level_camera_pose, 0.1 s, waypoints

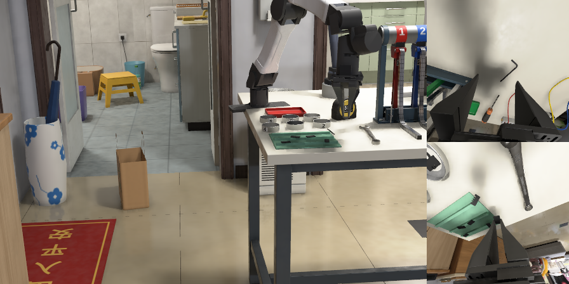R 344 389 1530, -10 94 -34, 95 -1 -31, 11. L 852 325 1844, 1 100 -1, 97 0 23, 75. Camera 457, -1 29 96, 100 3 0
R586597633490594466595499469011 L713581711501600499597500523075

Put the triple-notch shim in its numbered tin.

R583597644490594466595499469010
